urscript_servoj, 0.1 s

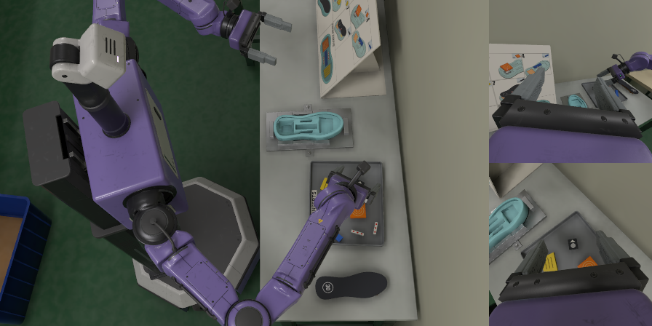R joints 82 68 88 110 71 49 -12, 571 -210 884, 49 44 -76, 67 -75 0, 94. L joints 149 86 29 143 5 17 76, 483 142 1077, 76 -65 -11, -65 -76 -4, 94. Torso joints 691. Base. Camera 315 -665 2267, -1 40 -92, 95 -28 -13
servoj([1.4363, 1.1826, 1.5420, 1.9177, 1.2342, 0.8528, -0.2027]) # right
rq_move(0) # right
servoj([2.6035, 1.4929, 0.5050, 2.4959, 0.0807, 0.2977, 1.3320]) # left
rq_move(0) # left
set_torso([0.691])
set_base([0.000, 0.000, 0.0000])

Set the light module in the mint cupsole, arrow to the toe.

servoj([1.4291, 1.1810, 1.5389, 1.9165, 1.2271, 0.8470, -0.2011]) # right
servoj([2.6020, 1.4927, 0.5062, 2.4955, 0.0784, 0.2970, 1.3344]) # left
set_base([0.000, 0.000, -0.0006])
